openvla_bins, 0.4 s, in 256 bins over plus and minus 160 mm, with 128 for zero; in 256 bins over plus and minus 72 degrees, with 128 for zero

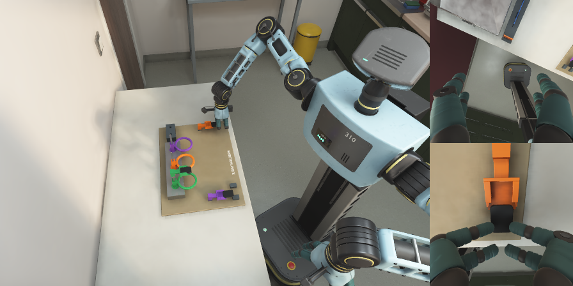R 30 -90 1397, 1 61 80, -14 -79 60, 19, tips 19 -17 109, 19 18 110, -19 12 107, -19 -12 107. L 245 308 664, 0 62 78, -52 -67 53, 112, tips 19 66 131, 19 -66 131, -19 -66 131, -19 66 131. Base. Camera 1066, 0 -62 -78

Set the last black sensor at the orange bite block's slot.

126 128 127 128 127 128 10 128 128 128 128 128 128 128 127 128 128 129 128 128 128 128 128 128 128 255 128 128 128 128 128 128 128 128 128 128 128 128 128 128 128
